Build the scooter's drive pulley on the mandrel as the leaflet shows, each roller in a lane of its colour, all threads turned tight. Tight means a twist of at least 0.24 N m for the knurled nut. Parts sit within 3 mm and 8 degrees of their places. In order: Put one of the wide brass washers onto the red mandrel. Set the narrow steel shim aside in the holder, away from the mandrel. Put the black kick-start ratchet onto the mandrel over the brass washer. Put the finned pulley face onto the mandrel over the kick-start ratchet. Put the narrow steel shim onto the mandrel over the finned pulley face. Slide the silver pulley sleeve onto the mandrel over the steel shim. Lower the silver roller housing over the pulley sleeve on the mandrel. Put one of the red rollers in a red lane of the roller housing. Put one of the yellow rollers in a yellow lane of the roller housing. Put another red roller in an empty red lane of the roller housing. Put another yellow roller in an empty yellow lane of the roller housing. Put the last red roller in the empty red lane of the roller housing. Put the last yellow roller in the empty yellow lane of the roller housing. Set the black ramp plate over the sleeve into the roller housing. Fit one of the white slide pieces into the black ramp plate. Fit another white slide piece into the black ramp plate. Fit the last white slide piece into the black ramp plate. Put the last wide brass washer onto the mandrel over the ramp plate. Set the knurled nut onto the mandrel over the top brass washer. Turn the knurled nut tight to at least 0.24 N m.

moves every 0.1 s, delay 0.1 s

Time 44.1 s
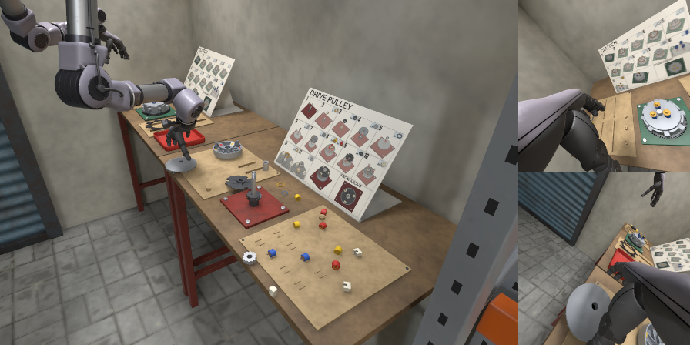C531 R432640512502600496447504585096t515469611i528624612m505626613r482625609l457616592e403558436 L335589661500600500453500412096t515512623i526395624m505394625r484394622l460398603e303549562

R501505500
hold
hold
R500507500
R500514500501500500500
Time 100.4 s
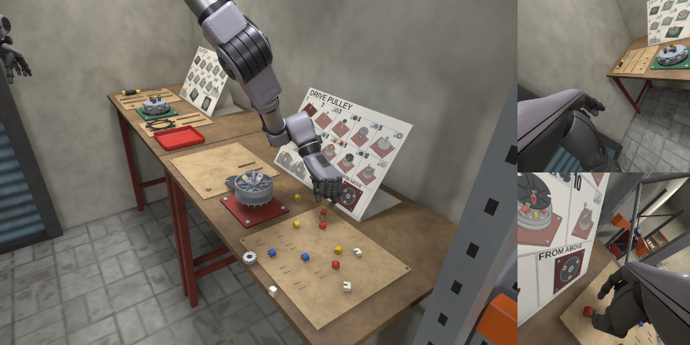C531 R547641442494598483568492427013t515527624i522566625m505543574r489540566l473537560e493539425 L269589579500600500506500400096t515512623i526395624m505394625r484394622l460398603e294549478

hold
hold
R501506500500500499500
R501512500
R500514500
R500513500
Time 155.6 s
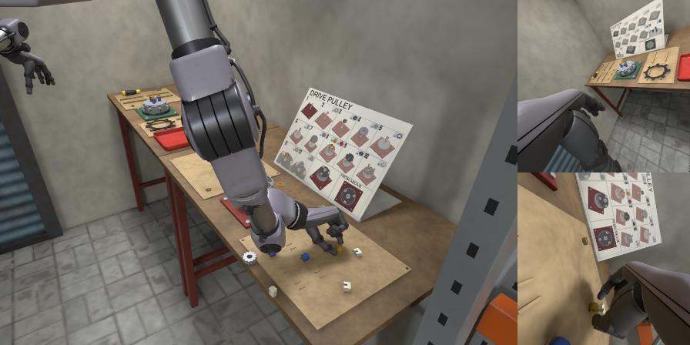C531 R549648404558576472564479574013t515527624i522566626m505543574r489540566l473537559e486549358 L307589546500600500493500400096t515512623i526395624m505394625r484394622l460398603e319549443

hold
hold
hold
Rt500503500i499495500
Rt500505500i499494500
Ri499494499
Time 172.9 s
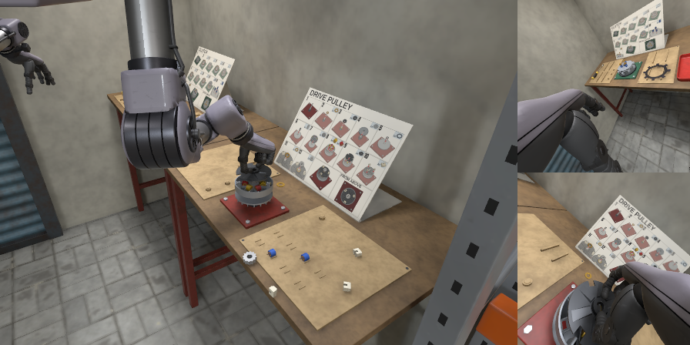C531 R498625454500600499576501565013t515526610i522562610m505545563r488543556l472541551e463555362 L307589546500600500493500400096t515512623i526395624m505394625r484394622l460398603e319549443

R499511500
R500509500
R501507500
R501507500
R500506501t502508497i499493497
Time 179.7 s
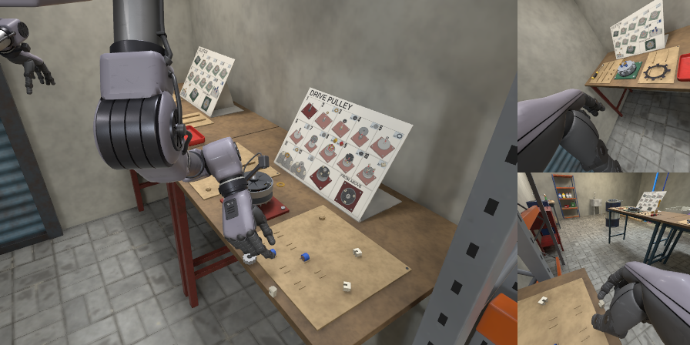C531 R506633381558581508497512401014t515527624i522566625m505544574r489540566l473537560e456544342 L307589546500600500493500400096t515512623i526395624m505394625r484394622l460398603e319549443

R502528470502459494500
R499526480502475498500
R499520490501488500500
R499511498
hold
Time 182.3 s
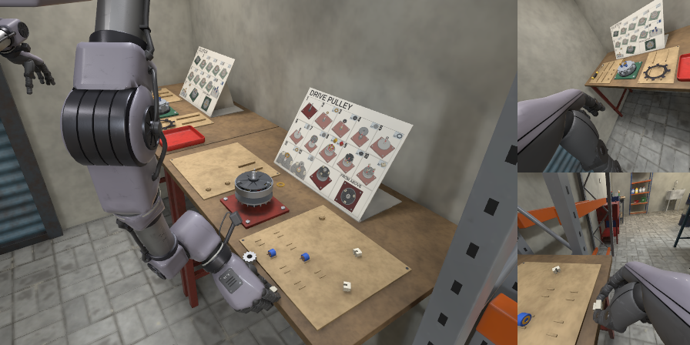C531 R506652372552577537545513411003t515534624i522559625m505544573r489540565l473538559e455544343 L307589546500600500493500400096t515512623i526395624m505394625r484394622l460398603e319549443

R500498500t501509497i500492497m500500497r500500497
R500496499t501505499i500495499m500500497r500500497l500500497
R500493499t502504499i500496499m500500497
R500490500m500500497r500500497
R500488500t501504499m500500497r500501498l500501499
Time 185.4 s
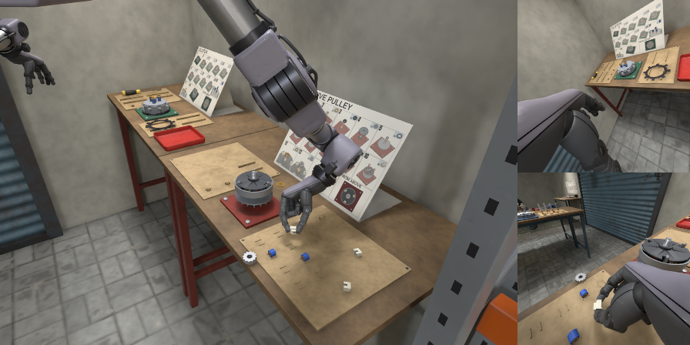C531 R523640413487584447418521553002t515535624i521559625m505545563r488543556l472540551e514541380 L307589546500600500493500400096t515512623i526395624m505394625r484394622l460398603e319549443

R508500509510537478500
R507500507511534477500
R507501506511532477500
R505501505512529478500
R504501503511525480500
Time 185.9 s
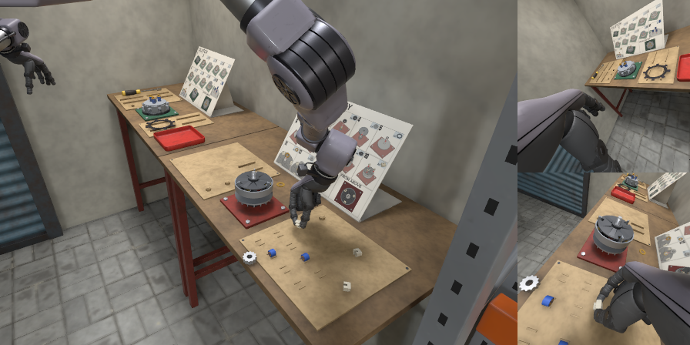C531 R528640418497594467474531591002t515535624i521559625m505545563r488543556l472540551e514531358 L307589546500600500493500400096t515512623i526395624m505394625r484394622l460398603e319549443

R504502501510522482500
R504503501509519483500
R504503500509518484500
R504503500508518485500
R504503499507518486500
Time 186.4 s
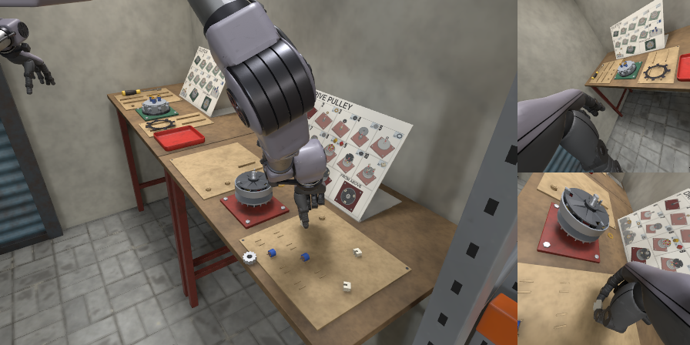C531 R531641420514597478513520597002t515535624i521559625m505545563r488543556l472540551e501536350 L307589546500600500493500400096t515512623i526395624m505394625r484394622l460398603e319549443

R503504499507518487500
R504505499508522486500
R506506499509527484500t502509497i499492497
R509506502510533483500t502507498i499493498
R512506505509534485500t502509497i499492497
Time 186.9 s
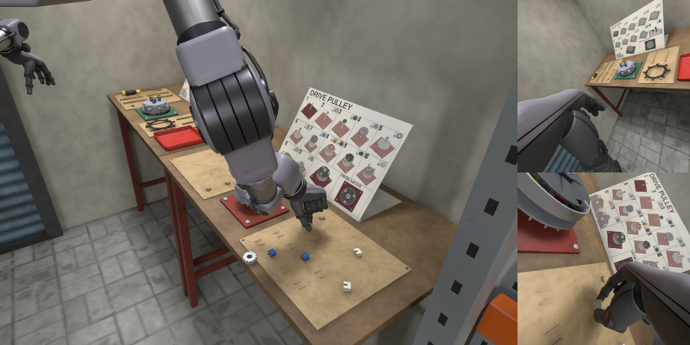C531 R534644419532593481556498583002t515535624i522559625m505545563r488543556l472540551e487545352 L307589546500600500493500400096t515512623i526395624m505394625r484394622l460398603e319549443

R514506509507526489500t503510497i499490497
R514505510505515494500
R510503506t502508498i499491497
Rt501505499i499495498
R500500500500501500500t501504499i499496498m500500501r500499502l500500501
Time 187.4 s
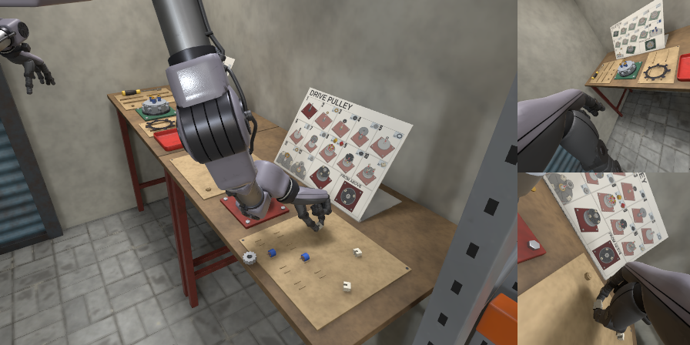C531 R540646422538590478578482560003t516535624i522559625m505545563r488543556l472540551e483552362 L307589546500600500493500400096t515512623i526395624m505394625r484394622l460398603e319549443

Rm500500502l500499502
Rm500500503r500499503
R500501500l500499502
R500504500
R500507500
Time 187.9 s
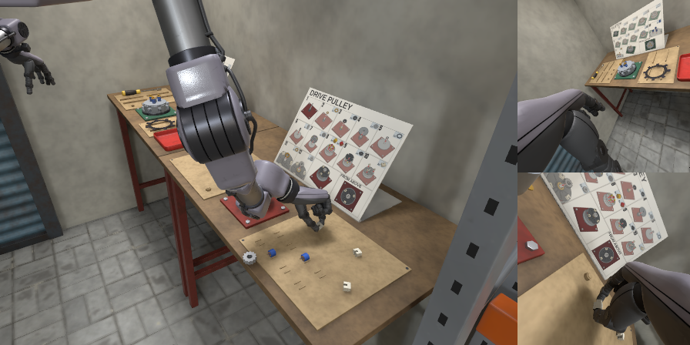C531 R540646422538590478579482559003t516534624i522560625m505545566r488542559l473539553e483552362 L307589546500600500493500400096t515512623i526395624m505394625r484394622l460398603e319549443

R500507500
R500506500t501503499i500497499
Rt500501500i500499500
Rt500499500i500501500
hold
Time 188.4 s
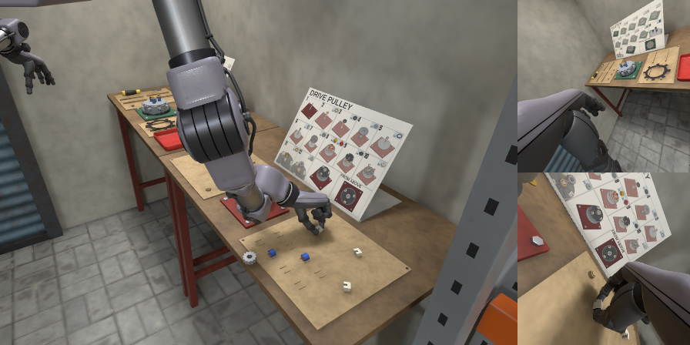C531 R541649422538590478579482559004t516534624i522560625m505545566r488542559l473539554e483553364 L307589546500600500493500400096t515512623i526395624m505394625r484394622l460398603e319549443

Rt500499500i500501500
Rt500499500i500501500
Rt500497500i500503500
Rt500497500
Rt500497500
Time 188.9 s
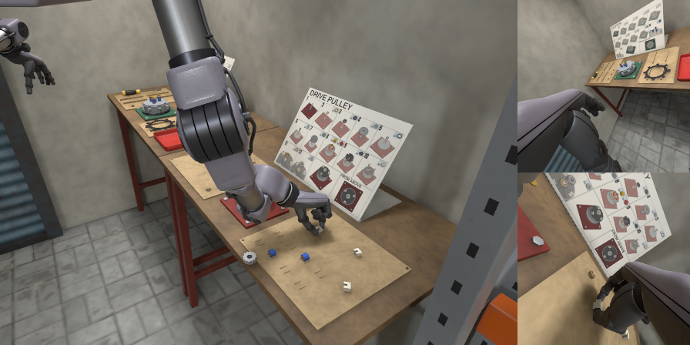C531 R540649422537590478579482559007t516532624i522563625m505545566r488542559l473539554e483553364 L307589546500600500493500400096t515512623i526395624m505394625r484394622l460398603e319549443

Ri500499500
Ri500499500
R500498500t501498500
R500494500
R500489500t500498500i500501500m500499502r500499502l500499502
R500486500t499499500i500502500m500499505r500499504l500499504
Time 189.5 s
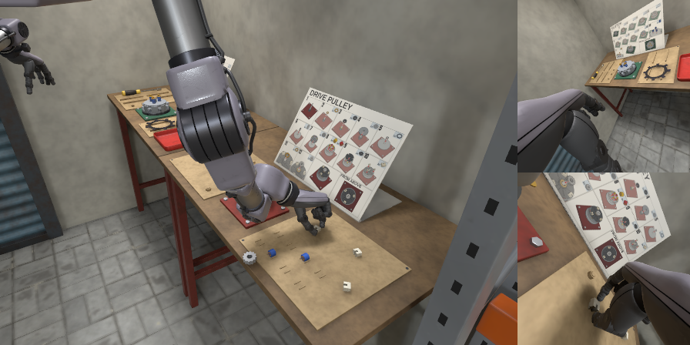C531 R540648422537590478579482559010t516529624i522563625m505545566r488542559l473539554e483553363 L307589546500600500493500400096t515512623i526395624m505394625r484394622l460398603e319549443

R500485500m500500505r500499505l500499504
R500487500m500500505r500499505l500500503
R500492500l500500502
Rm500500502
Rm500500501l500500501
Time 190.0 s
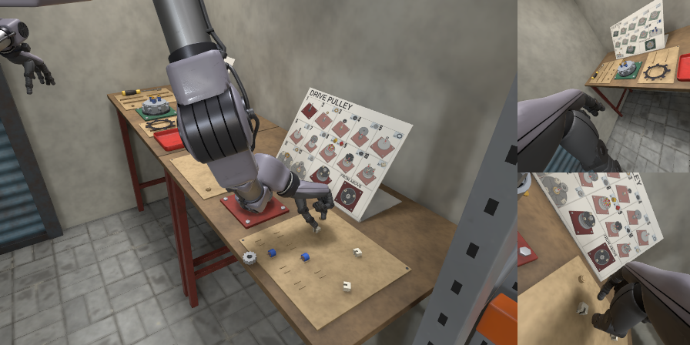C531 R540642422537590478579482559012t515528624i522565625m505544573r489540565l473538559e484550359 L307589546500600500493500400096t515512623i526395624m505394625r484394622l460398603e319549443

Rm500500501
R500500501500501500500t499498500i500503500
R501499501501507501500t499497500
R501498501503516503500t500497500
R501497502506529506500
R501498502509540507500
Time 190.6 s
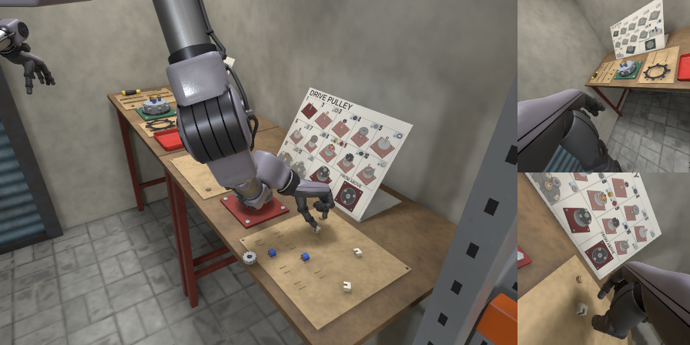C531 R540641422531592475587483546016t515525624i522568625m505544574r489540566l473538559e484552362 L307589546500600500493500400096t515512623i526395624m505394625r484394622l460398603e319549443

R501498503511546506500
R501499501511548505500
R501499500512549503500
R500499500512548501500
R499500500512547498500
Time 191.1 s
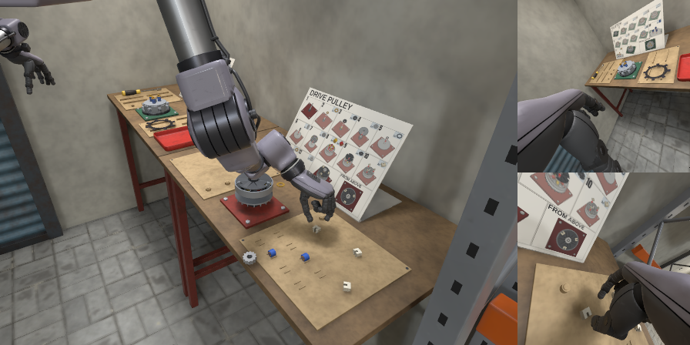C531 R540641423504598482593490465016t515525624i522568625m505544574r489540566l473538559e487556376 L307589546500600500493500400096t515512623i526395624m505394625r484394622l460398603e319549443

R499501499512545497500
R500502499509535496500
R500502499505524497500
R499501500502513499500
R500500500
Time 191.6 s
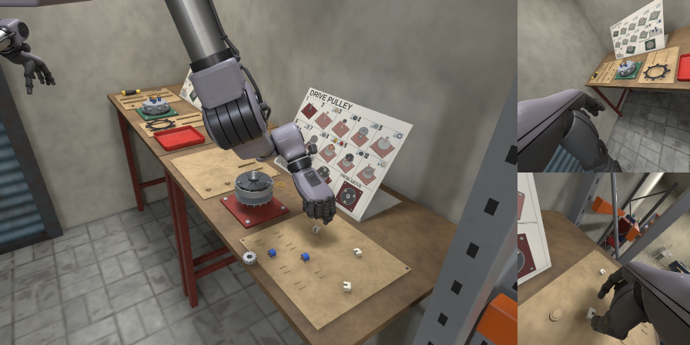C531 R539642423503600497555496417016t515525624i522568625m505544574r489540566l473538559e490556383 L307589546500600500493500400096t515512623i526395624m505394625r484394622l460398603e319549443

hold
hold
R500506500500500500500
R500513500
R499516500500501500500
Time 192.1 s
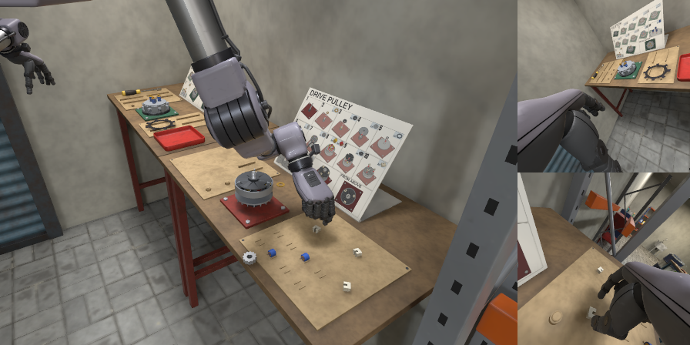C531 R539643423502600497553496415016t515525624i522568625m505544574r489540566l473538559e489556385 L307589546500600500493500400096t515512623i526395624m505394625r484394622l460398603e319549443

R499514500
R500510500
R500507500
R500504500
hold
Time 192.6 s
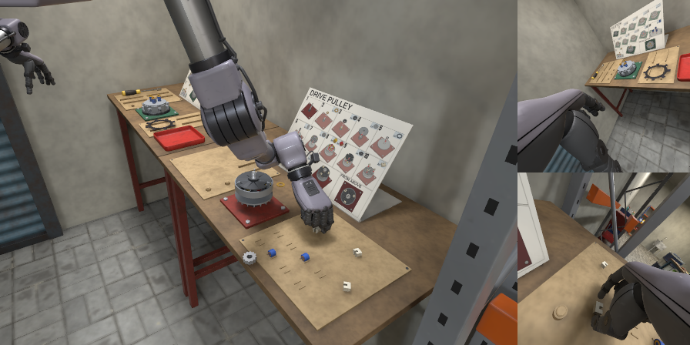C531 R539649423502600497553496415016t515525624i522568625m505544574r489540566l473538559e488557389 L307589546500600500493500400096t515512623i526395624m505394625r484394622l460398603e319549443

hold
Rt500502500
Rt500506500i500497500
hold
Rt500505500i500497500
Rt500504500i500497500
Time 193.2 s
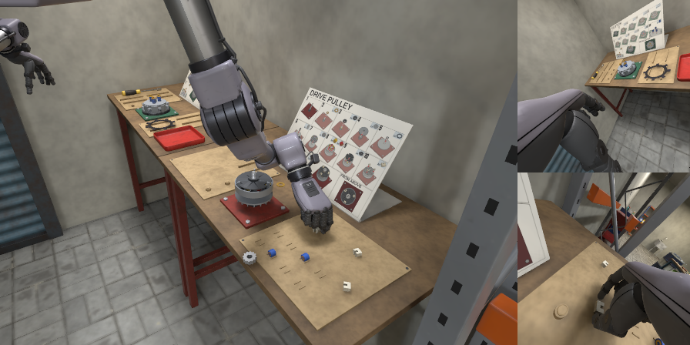C531 R539649423502600497553496415011t515529624i522566625m505544574r489540566l473538559e488558389 L307589546500600500493500400096t515512623i526395624m505394625r484394622l460398603e319549443

Rt500504500i500497500
Rt500504500i500497500
Rt500504500i500496500
Rt500503499i500498499
Rt501507498i500494498m500500498r500500498l500500499
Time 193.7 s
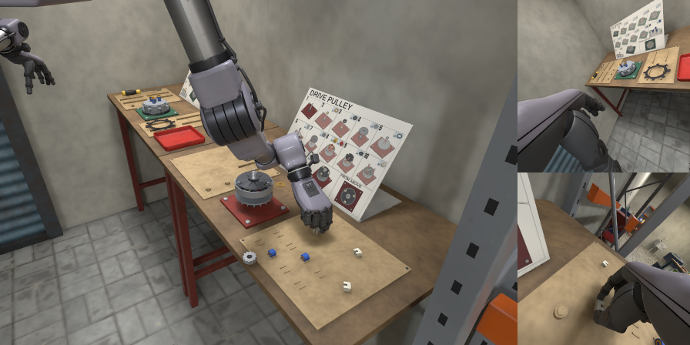C531 R539649423502600497553496415005t515533625i522563626m505544574r489540566l473538559e488557389 L307589546500600500493500400096t515512623i526395624m505394625r484394622l460398603e319549443

Rt501511496i499490496m500500497r500500497l500500497
Rm500500497
Ri499489497m500500497r500500497
R500498500m500500497r500500497l500500498
R500496500t503510497m500500497l500500498
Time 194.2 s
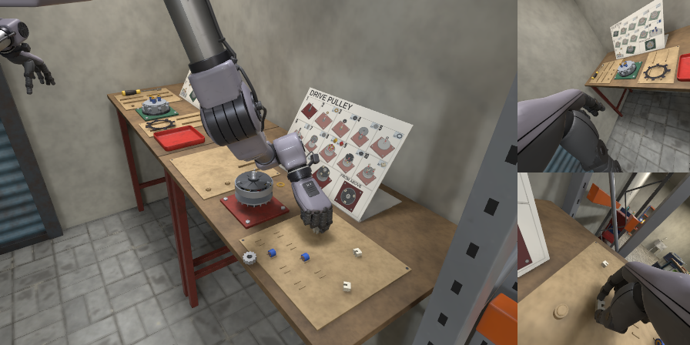C531 R539649423502600497553496415003t514535624i522562625m505544570r489540562l473538556e488557388 L307589546500600500493500400096t515512623i526395624m505394625r484394622l460398603e319549443

R500492500m500500497r500500497l500500498
R500489500m500500497l500501498
R500488500
R500489499m500500497r500501498l500501498
R500493500
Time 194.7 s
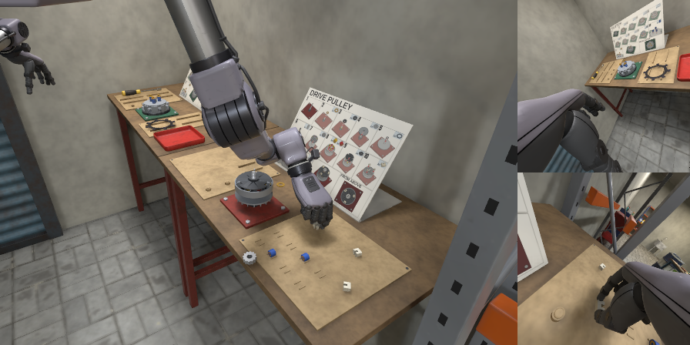C531 R539644423503600497553496415004t514535624i522562625m505544566r489540558l473539553e489556384 L307589546500600500493500400096t515512623i526395624m505394625r484394622l460398603e319549443

R500497500
Rm500501498r500501499l500501499
hold
R500499500
R498493501500498500500t503510497r500501499l500501499
R495485504500493500500
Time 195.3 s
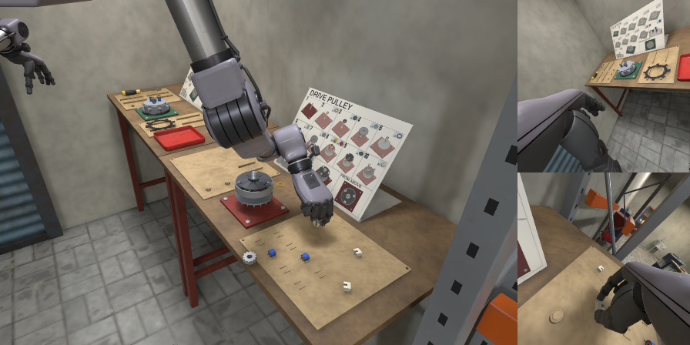C531 R539643423502600497553496415004t514535624i522562625m505545563r488542556l472540552e490556383 L307589546500600500493500400096t515512623i526395624m505394625r484394622l460398603e319549443

R489476508500480499500
R483471512500467499500
R476471515500457500500
R474474518501453500500
R471478520501450499500
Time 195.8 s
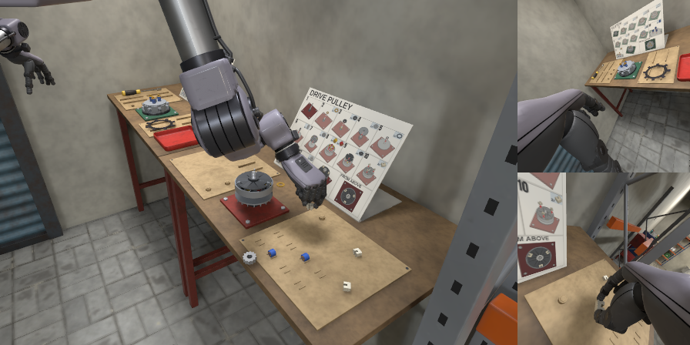C531 R533631428504600498583496444004t515535624i522562625m505545563r488543556l472541551e486555371 L307589546500600500493500400096t515512623i526395624m505394625r484394622l460398603e319549443

R469482521501450499500
R468486522501450499500
R468489523502451499500
R466493524502452500500
R466498524502457500500
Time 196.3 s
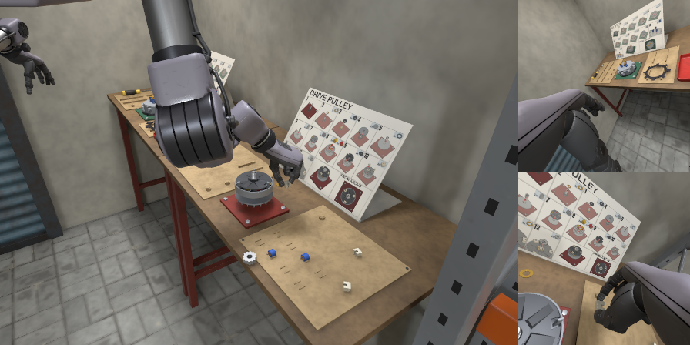C531 R516622441505600504593494535004t515535624i522562625m505545563r488543556l472541551e476549353 L307589546500600500493500400096t515512623i526395624m505394625r484394622l460398603e319549443

R474503520501471500500
R483507513501485501500
R491507506
hold
hold
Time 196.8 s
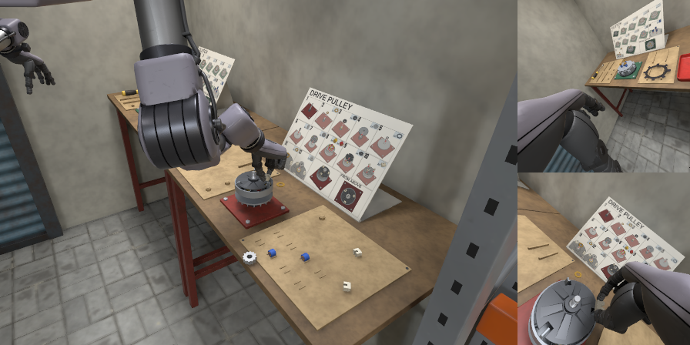C531 R506623448503600506575494566004t515535624i522562625m505545563r488543556l472541551e472550353 L307589546500600500493500400096t515512623i526395624m505394625r484394622l460398603e319549443

hold
R501501501500499500500
R502503501500498500500
R501504500
R500504499
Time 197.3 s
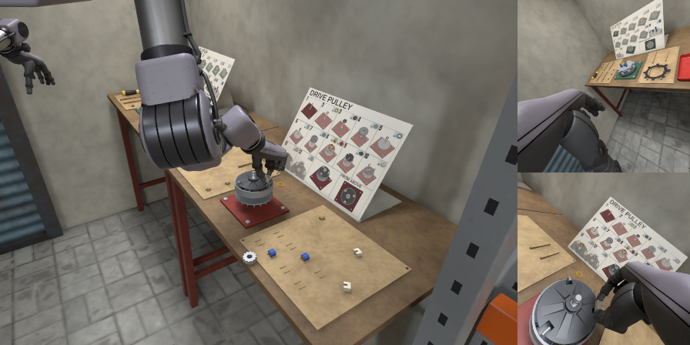C531 R506625448502600506574494567004t515535624i522562625m505545563r488543556l472541551e473550353 L307589546500600500493500400096t515512623i526395624m505394625r484394622l460398603e319549443

R500505499500501500500
R500505499500503500500
hold
hold
hold
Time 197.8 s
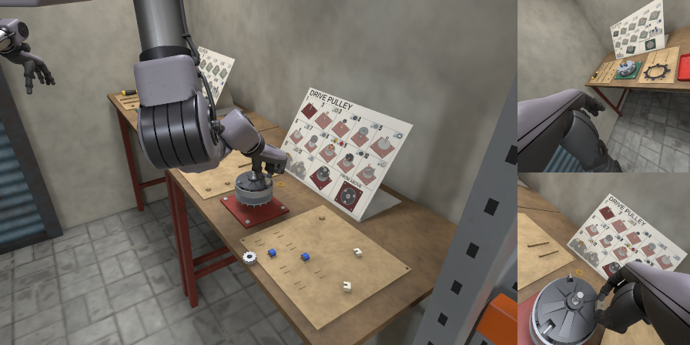C531 R506626448502600506576494565004t515535624i522562625m505545563r488543556l472541551e472551354 L307589546500600500493500400096t515512623i526395624m505394625r484394622l460398603e319549443

R500501500501500501500
R500502500
R500502499
R500502500
R500502500
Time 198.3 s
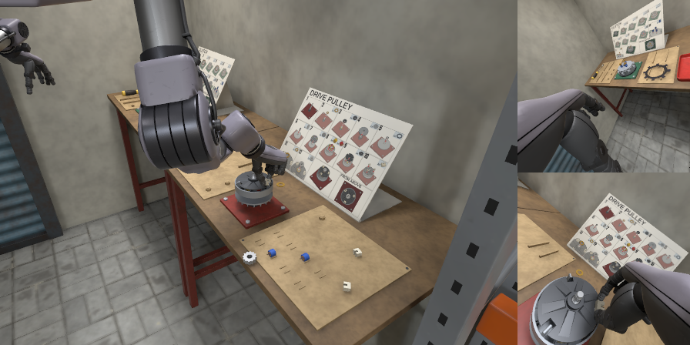C531 R506627448501600507576494565004t515535624i522562625m505545563r488543556l472541551e472550354 L307589546500600500493500400096t515512623i526395624m505394625r484394622l460398603e319549443

hold
R501501502500495500500
R502501503500491500500
hold
R500500500500499500500t502507498i499492497
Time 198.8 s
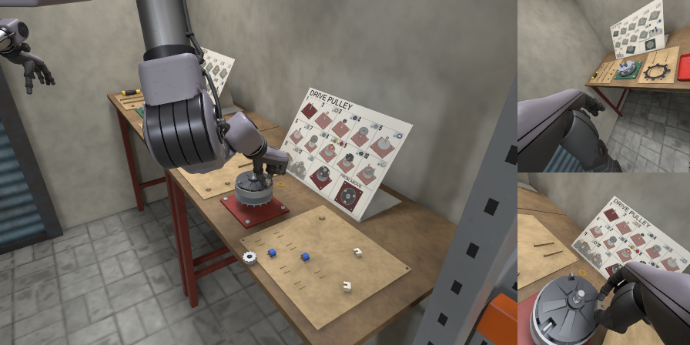C531 R507628449501600507571494571004t515534624i522562625m505545563r488543556l472541551e474550354 L307589546500600500493500400096t515512623i526395624m505394625r484394622l460398603e319549443

Rt501502499i500497499
Rt500499500i500501500
hold
Rt500499500i500501500
Ri500501500
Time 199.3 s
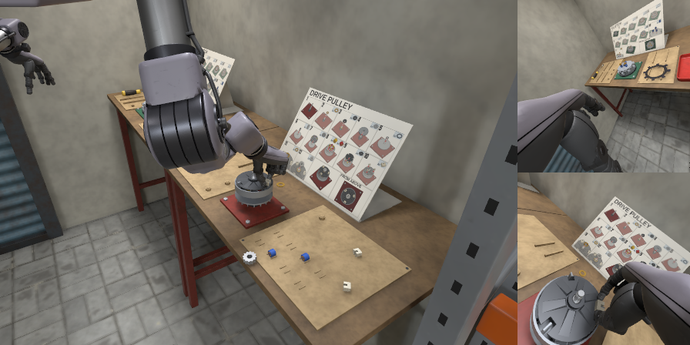C531 R506627448501600507571494570007t515533624i522563625m505545563r488543556l472541551e474550354 L307589546500600500493500400096t515512623i526395624m505394625r484394622l460398603e319549443

Rt500498500i500502500
Rt500498500
Ri500501500
Rt500498500i500499500
hold
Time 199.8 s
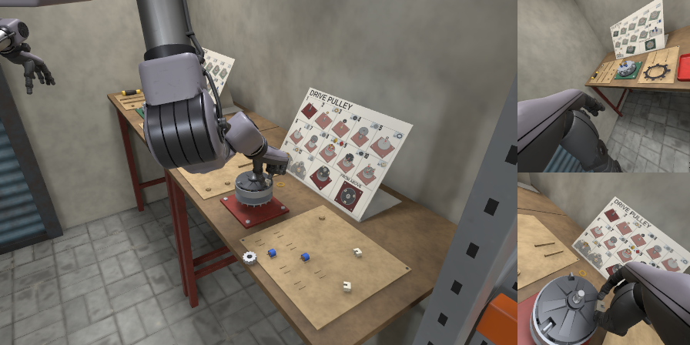C531 R506627448501600507571494570009t515531624i522565625m505545563r488543556l472541551e474550354 L307589546500600500493500400096t515512623i526395624m505394625r484394622l460398603e319549443

hold
Ri500499500
Ri500499500m500499512r500497510l501497509
Rt500503501i499496500
Ri499496500
Ri499495500
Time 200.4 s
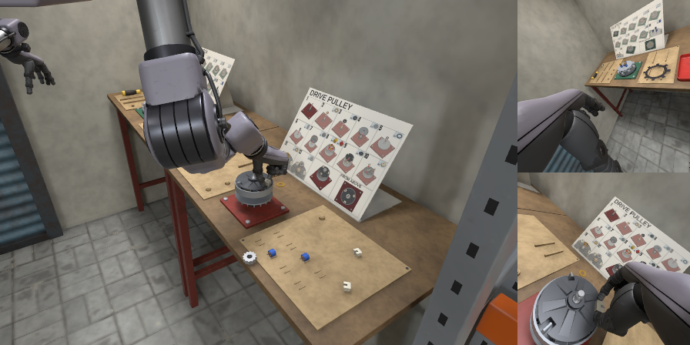C531 R506627448501600507571494570007t515532624i522562626m505543573r489540564l473538559e474550354 L307589546500600500493500400096t515512623i526395624m505394625r484394622l460398603e319549443

Ri500498499
Rt501506498i499494498m500500499l500500499
Rt501510496i499490496m500500497r500500497l500500497
Rt502512496i499488496
Rm500500497r500500497
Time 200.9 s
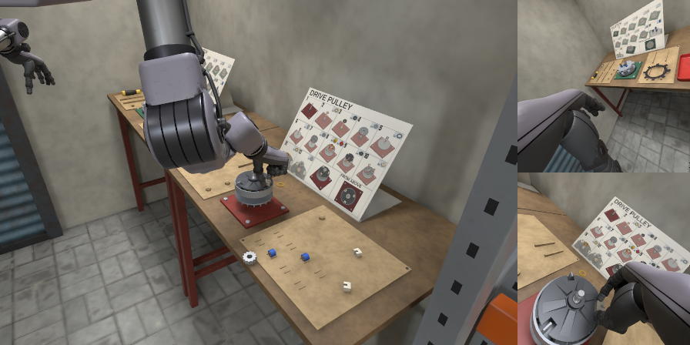C531 R506627448501600507571494570004t514533624i522561625m505544573r489540564l473538558e474550354 L307589546500600500493500400096t515512623i526395624m505394625r484394622l460398603e319549443

R499498500m500500497r500500497l500500498
R499495500m500500497l500500498
R500493500m500500497r500500497l500500498
R501493500m500500497r500501497l500500498
R500494500
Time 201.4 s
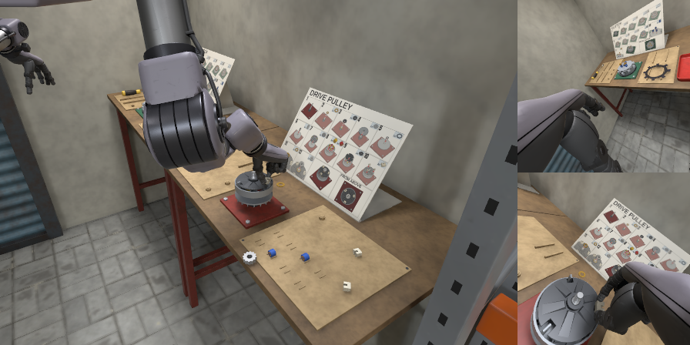C531 R506625448501600507571494570004t514533624i522560625m505544568r489540559l473538555e475549353 L307589546500600500493500400096t515512623i526395624m505394625r484394622l460398603e319549443

R500495500m500500497r500501498l500501498
hold
Rm500500497r500501498l500501498
hold
hold
R500500500500503502500m500501499r500502499l500501499
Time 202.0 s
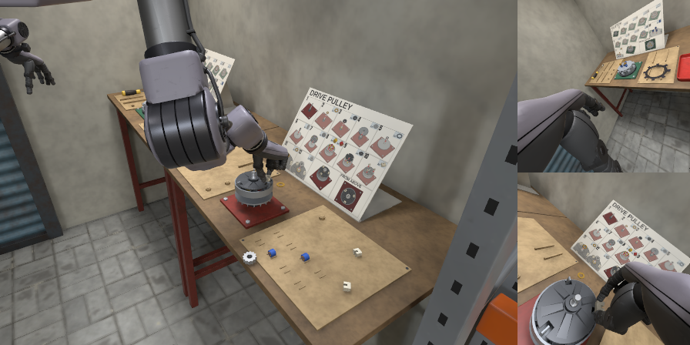C531 R506624448501600507571494570004t514533624i522560625m505544564r488542556l473539552e475549352 L307589546500600500493500400096t515512623i526395624m505394625r484394622l460398603e319549443

R500499500499505503500
R500499501499506503500
R500499501499505503500
R500500501499503502500
hold
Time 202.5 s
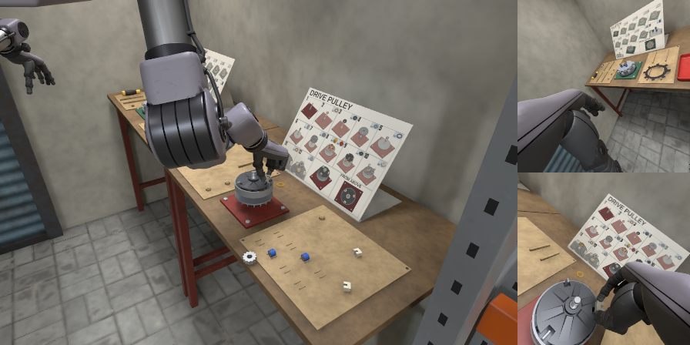C531 R506624449497600506576498565005t514533624i522560625m505545563r488543555l472540551e475550353 L307589546500600500493500400096t515512623i526395624m505394625r484394622l460398603e319549443

hold
hold
R500501499
R500502500500501499500
R500504500
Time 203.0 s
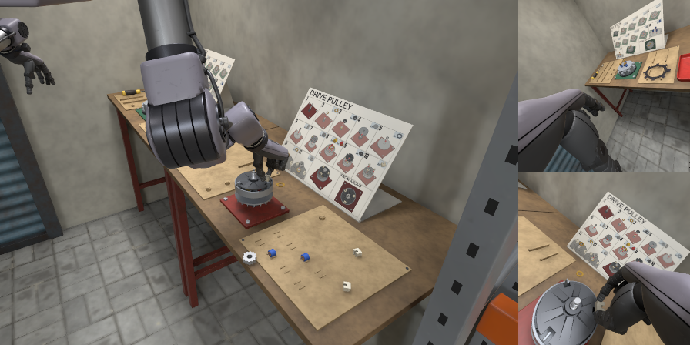C531 R506624449497600506577499564005t514533624i522560625m505545563r488543555l472540551e475550354 L307589546500600500493500400096t515512623i526395624m505394625r484394622l460398603e319549443

R500505500
R501505499
R501504500500499500500
R501503500
hold
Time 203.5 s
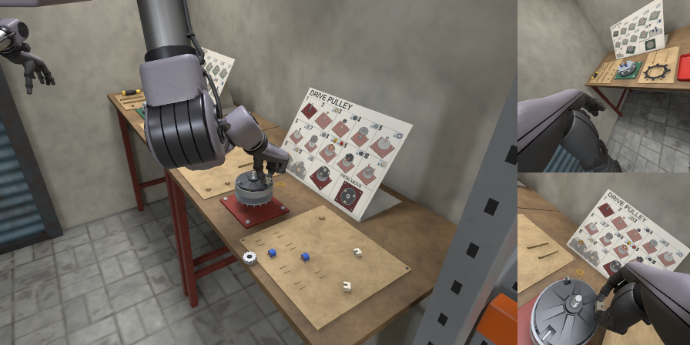C531 R507626449497600506577498564005t514533624i522560625m505545563r488543555l472540551e474551355 L307589546500600500493500400096t515512623i526395624m505394625r484394622l460398603e319549443

hold
hold
R499500501
R499501501500499500500
hold
R500502500
